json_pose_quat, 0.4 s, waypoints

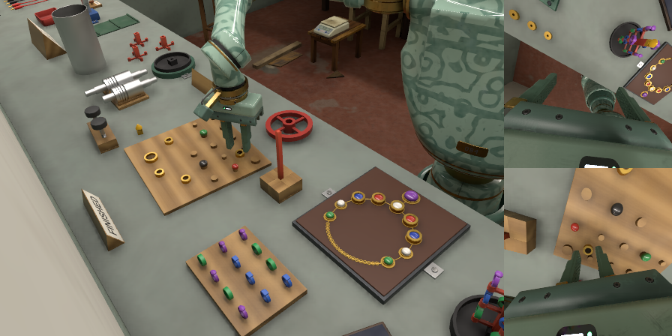R 411 -416 900, 0 0 -100, 22 -98 0, 28. L 457 242 1087, 0 0 -100, 0 -100 0, 110. Base. Camera 944 49 1450, -58 -47 -66, -57 82 -8
{"right": {"position": [0.411, -0.416, 0.900], "rotation": [0.000, 0.994, 0.109, 0.000], "gripper": 0.028}, "left": {"position": [0.457, 0.242, 1.087], "rotation": [0.000, -1.000, 0.000, 0.001], "gripper": 0.110}, "base": [0.000, 0.000, 0.000]}

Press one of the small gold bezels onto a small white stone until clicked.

{"right": {"position": [0.410, -0.416, 0.892], "rotation": [0.001, 0.994, 0.109, 0.001]}}
